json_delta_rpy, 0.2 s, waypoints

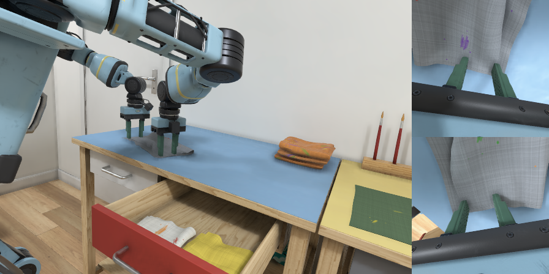R 476 -94 795, 1 0 -100, 97 -23 1, 43. L 529 155 795, 1 0 -100, -97 22 -1, 43. Base. Camera -122 -685 1058, 79 57 -23, 60 -79 9

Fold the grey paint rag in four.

{"right": {"position": {"x": -3.9, "y": 0.6, "z": -2.0}, "rotation": {"roll": -0.2, "pitch": 0.6, "yaw": 0.0}, "grip": 0.43}, "left": {"position": {"x": -4.1, "y": 1.5, "z": -2.0}, "rotation": {"roll": 0.2, "pitch": 0.5, "yaw": 0.0}, "grip": 0.43}}
